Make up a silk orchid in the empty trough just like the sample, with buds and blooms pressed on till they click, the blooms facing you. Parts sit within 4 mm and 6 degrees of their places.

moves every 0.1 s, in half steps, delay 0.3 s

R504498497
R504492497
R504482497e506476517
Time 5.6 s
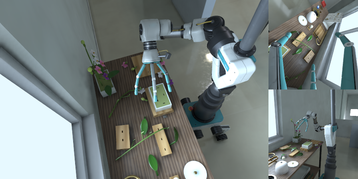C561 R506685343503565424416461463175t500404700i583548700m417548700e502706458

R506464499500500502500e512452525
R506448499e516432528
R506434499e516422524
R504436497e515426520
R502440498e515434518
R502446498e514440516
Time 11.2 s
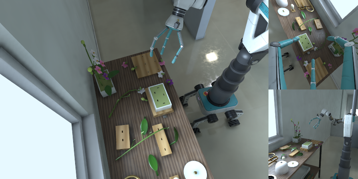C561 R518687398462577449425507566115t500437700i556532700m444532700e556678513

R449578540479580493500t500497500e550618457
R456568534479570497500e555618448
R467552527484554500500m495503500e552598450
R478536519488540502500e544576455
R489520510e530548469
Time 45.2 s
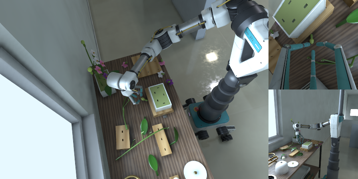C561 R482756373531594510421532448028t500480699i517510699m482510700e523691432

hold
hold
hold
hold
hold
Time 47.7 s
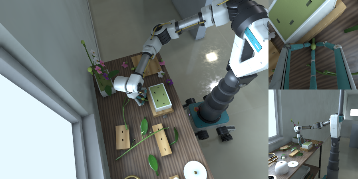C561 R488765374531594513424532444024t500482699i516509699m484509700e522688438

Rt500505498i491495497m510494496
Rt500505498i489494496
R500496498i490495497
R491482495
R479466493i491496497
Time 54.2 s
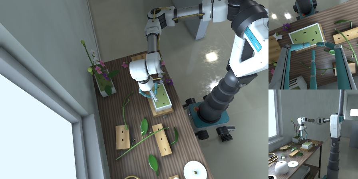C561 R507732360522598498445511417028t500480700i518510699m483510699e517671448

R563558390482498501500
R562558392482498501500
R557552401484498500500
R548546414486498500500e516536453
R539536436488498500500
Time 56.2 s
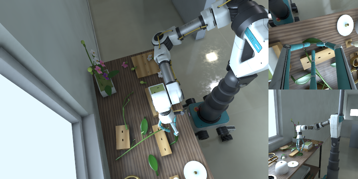C561 R531752317525594477448493415028t500480700i518510699m483510699e523689424

R519532493
R517526494498498500500
R515520494
R511516494
hold
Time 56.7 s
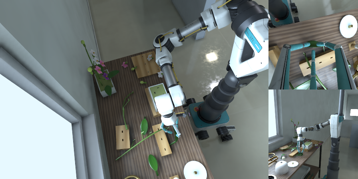C561 R534759315525594477448493415028t500480700i518510699m483510699e525693424

hold
hold
Rt500503500i498499500m501499500
Rt500505500i496498500m503498500
Rt500505500
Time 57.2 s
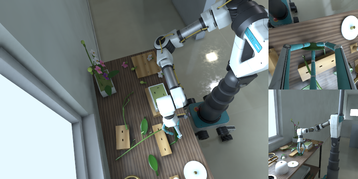C561 R536762315525594476449492415028t500480700i518510699m483510699e526695423

Rt500505500i496498500m503498500
Rt500505500i496498500m503498500
Rt500505500i496498500m503498500
Rt500505500i496497500m503498500
Rt500500499i496497500m499500500
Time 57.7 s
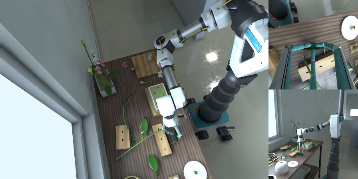C561 R536762315525594476449492415019t500485700i514508699m486508699e526695423

Rt500503499i498499499m503498499
Rt500504498i497499498m506497498
R504496499t500504499m505497498
R515476504i497499499
R527454508
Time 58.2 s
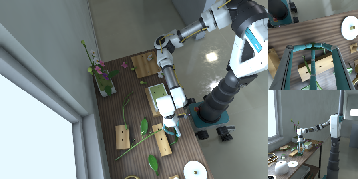C561 R536762315525594476449492415012t500489699i509505699m486508700e526695423

R532444512
R530450510m505497499
R519468507
R510484503
hold
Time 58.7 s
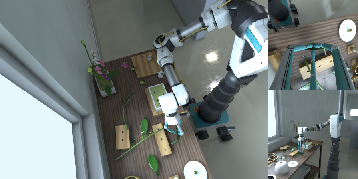C561 R539756316525594476449492415010t500491699i509504698m487508699e525693425

hold
hold
R496472531498528486500i498501500
R489448566496556472500
R483428593494576460500e515510647
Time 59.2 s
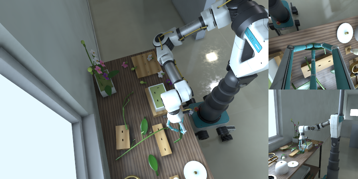C561 R542752317525594476449492415009t500491699i509504698m487508700e524692425

R482424603494582454500e524506658
R480424604495582450500
R480430604496578446500
R478436604498576444500
R477442606500572439500
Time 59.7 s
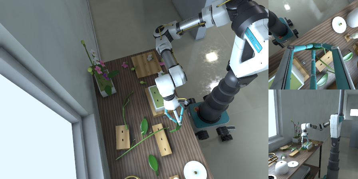C561 R539741331532586461417505444010t500491699i509505699m487508700e528694453

R473450611501570435500
R472458613501566433500
R471466611503560433500
R472474605501554435500
R476486586502544443500
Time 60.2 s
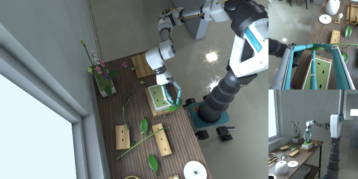C561 R535728350538572442409539489010t500492699i509505699m487508700e538693477

R481498567501534453500
R488510544502522469500
R495518525501512482500
R499518510
R502514502
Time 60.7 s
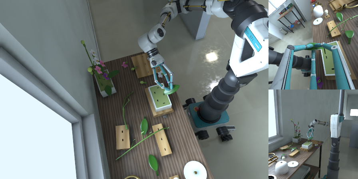C561 R529722371541555427436574521010t500492699i509505699m487508700e552686498

R502508498
hold
hold
hold
hold
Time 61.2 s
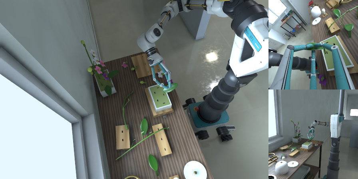C561 R528726374541552425444579524009t500492699i509505699m487508700e554686500

hold
hold
hold
hold
hold
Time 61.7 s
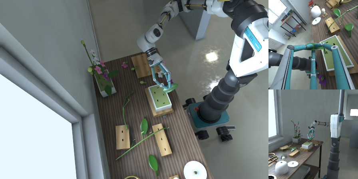C561 R528726374541552425444579524009t500492699i509505699m487508700e554686500

R502506498498500500500
R501514496
R501518494498502502500
R503518492
R505516491
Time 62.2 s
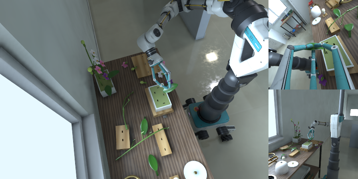C561 R528726374541552425444579524009t500492699i509505699m487508700e554686500

R507514491
R505510491500500500500
R505508489t500501500m505497498
R502504488
R502502488498500500500
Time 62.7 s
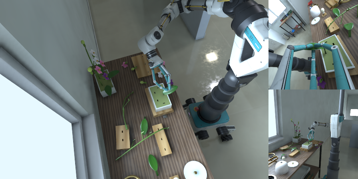C561 R528730372540552424443579524009t500492699i509505699m487508700e555688499

R503502492494500503500t500502499i498499499
R506502497491500505500m503498499
R507504503489500508500
R507504507485500508500t500502500
R507506509483500508500m504499499
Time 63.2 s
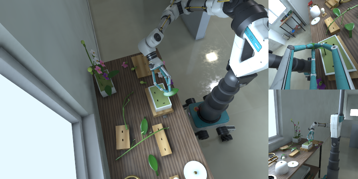C561 R528731371540551424443579523008t500492699i508505699m489507699e555690498

R508508511483500508500
R506508511483500510500
R508508511483500510500
R508508511485500508500
R508508511485500508500t500504498i499502500m503499499
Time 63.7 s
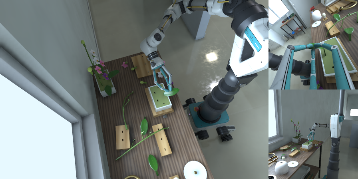C561 R529732372538545419439578514008t500491699i508503698m489506699e559691501

R506510511487500508500
R505510509487500508500
R505510509487500508500
R505510509487500506500
R505510509489502506500
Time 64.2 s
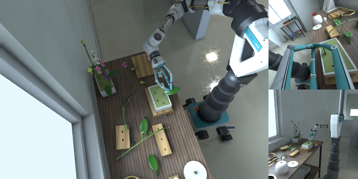C561 R530734374535537414434575505007t500492699i508503698m489506699e565692504

R505508507491500505500
R505508505
R503504504496500503500
hold
hold
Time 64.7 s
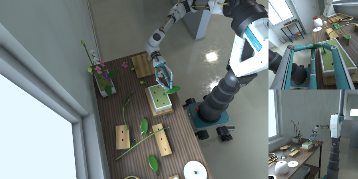C561 R531735376533531411431572499007t500492698i508504698m488506699e568693506

hold
hold
R503504495502500502500t500513496i485495495m517492494
R505508495504502501500t500528487i466484482m535481481
R505514495t500542476i450475466m552472465
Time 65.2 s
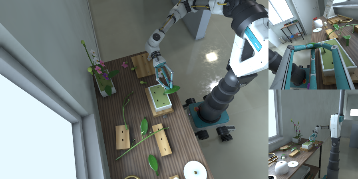C561 R531736377533530410430571498007t500492698i508504698m489506699e569693506

R505520495504502501500t500544474i450478465m553470462
R503524495t500543475i451476464e500502498
R503526495i452478465m552471463e498502498
Rt500532484i464485478m540478476
Rt500511496i490500496m515494494
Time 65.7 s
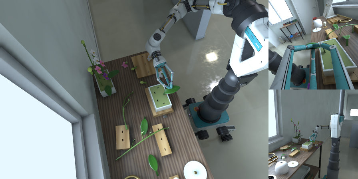C561 R531736377532531410429571499003t500493698i505497696m490505698e569693506

Rt500494501i510512504m496506501
Rt500492502i513513505m493508503
Rt500494501i512513504m490510503
Rt500498501i506511502m494504502
Ri501510501
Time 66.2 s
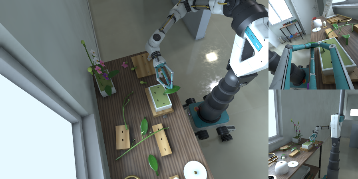C561 R531737377532531410429571499008t500486698i507494695m492502697e569693506

R508504501i495506500m504497499
R502498516t500512496i482494495m514491495
R495492533t500520493i471486489m524486490
R489488548t500522492i468484487m523486489
R487486552t500512496i482496493m510494495
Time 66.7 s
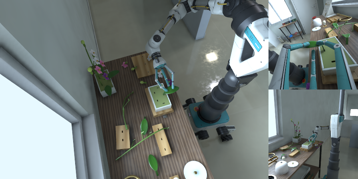C561 R531739377531531410429570500030t500477700i521508700m484510700e569693506

R488488546t500506499i495507501m505495498
R490486532t500501501i499506502m494502503
R494490517t500491504i510512505m484507506
hold
hold
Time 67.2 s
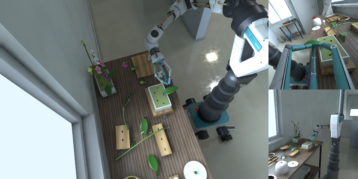C561 R528737385531532411429570500000t500491696i506497695m500502694e571688510

Rt500498500
hold
hold
hold
hold
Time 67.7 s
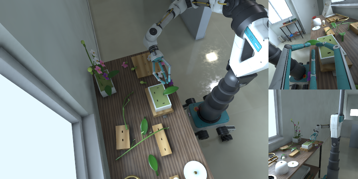C561 R527736388532532411429570500023t500482700i515509699m485509700e571687510

hold
hold
R491484465502490530500t500502499i497498499m504498499
R476470433502482560500t500509497i489493496m512493496
R467460408504474584500t500503500i496498499m504497499
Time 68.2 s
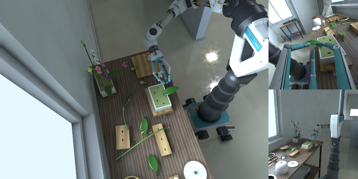C561 R527736388532532411429570500023t500482699i515509699m485509700e571687510

R464462400505470590500t500509498i489494496m511494496
R463468398507466590500t500496502i506504502m493504502
R463478398509462590500i506503502
R461490398510458587500
R463504398512456585500e425524412
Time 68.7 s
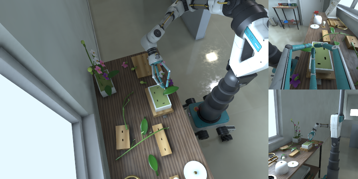C561 R522732376528546415408537490007t500488698i508505697m493504697e564691504

R463518398514452583500t500499500
R463530398517450580500
R463540398519446578500
R463548398521444576500
R466552400522440572500
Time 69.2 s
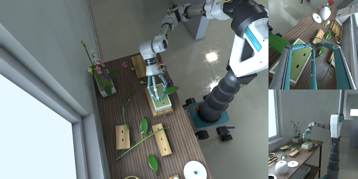C561 R513732355517566427411479461019t500484699i514508699m486508699e548698486

R466552402524440567500
R469546411525444559500
R473538423523450549500
R481528440517462538500
R488518457512472527500
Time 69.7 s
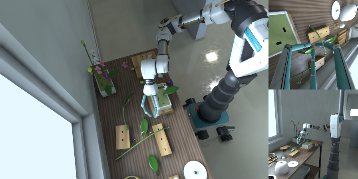C561 R504744335505582442456450426019t500484699i514508699m486508699e534699461

R493510477506484515500
hold
hold
hold
hold
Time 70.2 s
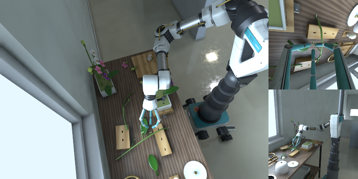C561 R499750324497588453492453412019t500484699i514508699m486508699e528697445

hold
hold
hold
hold
hold
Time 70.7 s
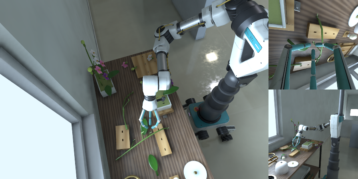C561 R499751323496588453493453412019t500484699i514508699m486508699e527697445

R504514497
R502530500
R502538500
R500536500502500502500
R498530498
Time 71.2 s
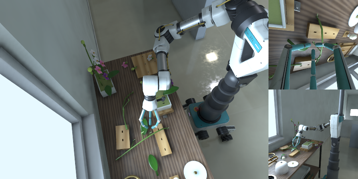C561 R499751323496588453493453412019t500484699i514508699m486508699e528697445

R494522499
R488512500
R486504502
R484500500
R484496500
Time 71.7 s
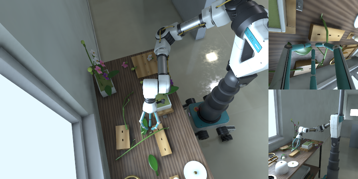C561 R498758323496589454493454412019t500484699i514508699m486508699e529700444

R486492500
R488484500
R494474499
R500464498
R504454499
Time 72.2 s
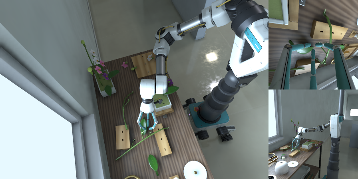C561 R495759324496589454493454412019t500484699i514508699m486508699e529699444

R506448499
R508448499e487474506
R508452497
R508464499
R506472497
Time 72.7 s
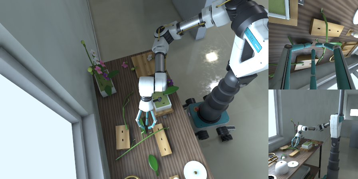C561 R494752324496589454493454412019t500484699i514508699m486508699e527696444

hold
hold
hold
hold
R502498500
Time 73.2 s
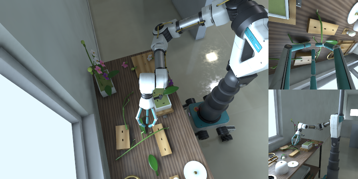C561 R495744324496589454493454412019t500484699i514508699m486508699e525692444

hold
hold
hold
hold
R504504499507482521500t500497500i503502500m497502500
